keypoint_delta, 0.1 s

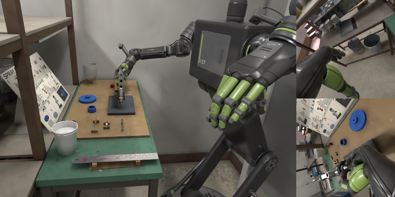R -131 360 1145, 12 1 -99, -70 71 -8, 8, tips 19 30 107, 18 62 108, 6 45 69, -10 42 62, -22 40 56. L 178 181 365, 0 100 0, 92 0 39, 96, tips 15 12 123, 21 -106 124, 4 -106 125, -13 -107 122, -28 -104 102. Base. Camera 534, 2 40 92, 100 -4 0

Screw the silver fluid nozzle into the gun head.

R499500499504497501497504500t499498499i501503499m500500499r500500500l501500499 L499500500501500499501501499 B500500500
